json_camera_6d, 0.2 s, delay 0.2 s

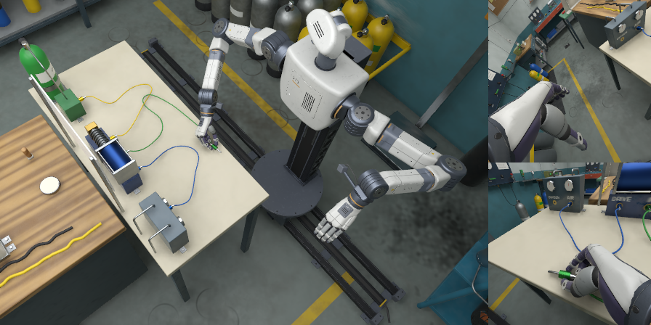R -142 -78 1789, 42 76 49, -69 63 -37, 7, tips 16 31 124, 16 62 126, 7 44 74, -10 41 66, -21 39 60. L 291 204 1328, -6 46 88, 76 -56 35, 96, tips 15 12 123, 21 -106 124, 4 -106 125, -13 -107 122, -28 -104 102. Base. Camera 1567, 6 -46 -88
{"right": {"position": [-0.142, -0.078, 1.789], "rotation": [0.591, 0.182, -0.786, -0.686, 0.625, -0.371], "gripper": 0.007, "thumb": [0.016, 0.031, 0.124], "index": [0.016, 0.062, 0.126], "middle": [0.007, 0.044, 0.074], "ring": [-0.010, 0.041, 0.066], "little": [-0.021, 0.039, 0.060]}, "left": {"position": [0.291, 0.204, 1.328], "rotation": [-0.651, -0.691, 0.316, 0.757, -0.555, 0.345], "gripper": 0.096, "thumb": [0.015, 0.012, 0.123], "index": [0.021, -0.106, 0.124], "middle": [0.004, -0.106, 0.125], "ring": [-0.013, -0.107, 0.122], "little": [-0.028, -0.104, 0.102]}, "base": [0.000, 0.000, 0.000]}

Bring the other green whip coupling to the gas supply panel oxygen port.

{"right": {"position": [-0.142, -0.078, 1.791], "rotation": [0.589, 0.185, -0.786, -0.686, 0.628, -0.367], "gripper": 0.000, "thumb": [0.017, 0.050, 0.118], "index": [0.019, 0.041, 0.118], "middle": [0.007, 0.044, 0.071], "ring": [-0.010, 0.041, 0.063], "little": [-0.020, 0.039, 0.057]}, "left": {"position": [0.291, 0.204, 1.328], "rotation": [-0.651, -0.691, 0.316, 0.757, -0.555, 0.345], "gripper": 0.096, "thumb": [0.015, 0.012, 0.123], "index": [0.021, -0.106, 0.124], "middle": [0.004, -0.106, 0.125], "ring": [-0.013, -0.107, 0.122], "little": [-0.028, -0.104, 0.102]}, "base": [0.000, 0.000, 0.001]}
